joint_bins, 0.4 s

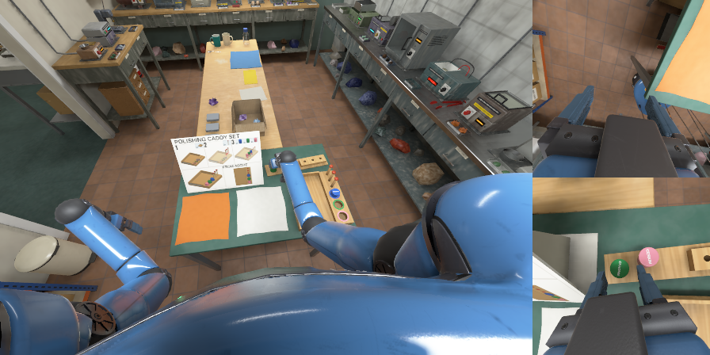R joints -2 18 78 2 -62 -4, 667 -190 92, 55 5 -84, 9 -100 0, 55. L joints 40 15 100 0 -115 -40, 410 492 156, 0 0 -100, 0 -100 0, 94. Torso joints 836. Base. Head -12 57. Camera 98 -15 869, 53 -11 -84, -21 -98 0

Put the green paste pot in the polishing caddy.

126 140 92 127 152 129 148 128 128 128 128 128 128 255 128 128 128 128 128 128
